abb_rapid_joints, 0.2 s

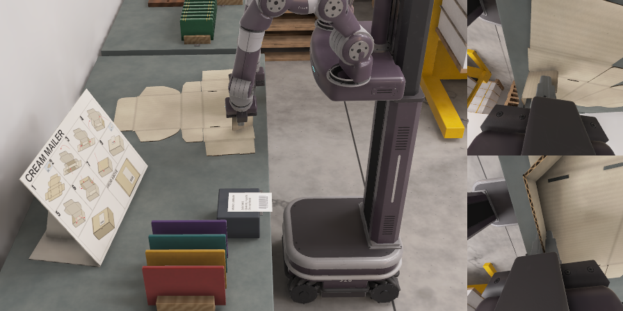R joints -34 55 -12 124 -1 12 -59, 356 10 35, 0 0 -100, 100 8 0, 7. L joints 14 31 35 102 62 35 22, 387 155 53, 3 -52 -85, 100 8 -2, 0. Torso joints 711. Base. Camera 357 1808 1103, 3 -81 -58, -100 -1 -3
T_ROB_R: MoveAbsJ [-34.0,55.1,-11.6,124.5,-0.9,11.8,-59.5], vmax, fine, tool0;
T_ROB_R: g_MoveTo 7.3;
T_ROB_L: MoveAbsJ [14.4,31.5,34.7,102.3,62.3,35.5,21.5], vmax, fine, tool0;
T_ROB_L: g_MoveTo 0.0;
Set_torso [710.7];
Set_base [0.0,0.0,0.0];

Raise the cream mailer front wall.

T_ROB_R: MoveAbsJ [-34.0,55.8,-11.4,124.1,0.2,11.7,-60.5], vmax, fine, tool0;
T_ROB_R: g_MoveTo 0.5;
T_ROB_L: MoveAbsJ [6.7,30.4,36.3,101.7,69.6,34.2,22.1], vmax, fine, tool0;
